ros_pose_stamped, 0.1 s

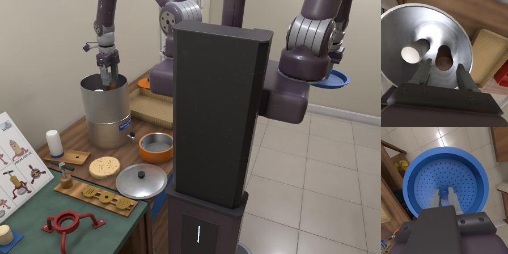R 462 -280 1122, 24 -5 -97, -22 -98 0, 21. L 190 569 1042, 0 0 -100, 100 3 0, 61. Base. Camera -796 -174 1579, 79 29 -54, 37 -93 3
right_pose: {position: {x: 0.4623, y: -0.2805, z: 1.1218}, orientation: {x: 0.986, y: -0.109, z: 0.122, w: 0.014}}
right_gripper: {position: 0.0210}
left_pose: {position: {x: 0.1896, y: 0.5694, z: 1.0420}, orientation: {x: 0.696, y: 0.718, z: 0.003, w: 0.001}}
left_gripper: {position: 0.0606}
base: {forward: 0.0000, left: 0.0000, turn_left: 0.000}

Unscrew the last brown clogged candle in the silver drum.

right_pose: {position: {x: 0.4623, y: -0.2804, z: 1.1220}, orientation: {x: 0.986, y: -0.109, z: 0.122, w: 0.014}}
right_gripper: {position: 0.0161}
left_pose: {position: {x: 0.1914, y: 0.5681, z: 1.0200}, orientation: {x: 0.700, y: 0.714, z: 0.002, w: 0.001}}
base: {forward: -0.0001, left: 0.0000, turn_left: 0.000}
